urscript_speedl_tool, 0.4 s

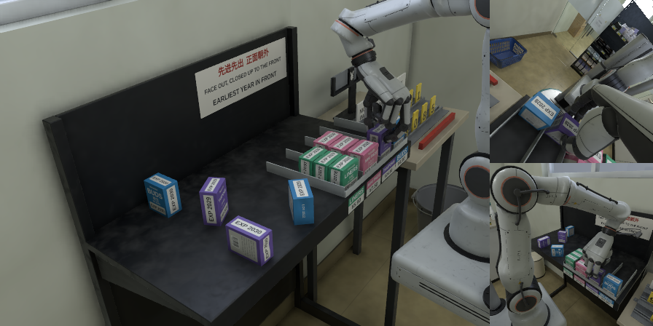R 327 571 1166, -16 99 -1, 78 11 -62, 33, tips 21 39 177, 34 93 178, 8 92 178, -14 57 92, -30 56 83. Base. Camera 651, -4 48 88, 100 8 0

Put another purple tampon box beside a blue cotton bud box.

speedl(in_tool([0.000, 0.000, 0.000, 0.00, 0.00, 0.00]), a=5)
rq_move(151)
set_thumb([0.000, -0.035, 0.000])
set_index([0.002, 0.039, 0.002])
set_middle([0.001, 0.039, 0.003])
set_ring([0.000, 0.000, 0.000])
set_little([-0.002, -0.002, 0.006])
set_base([0.000, 0.000, 0.000])
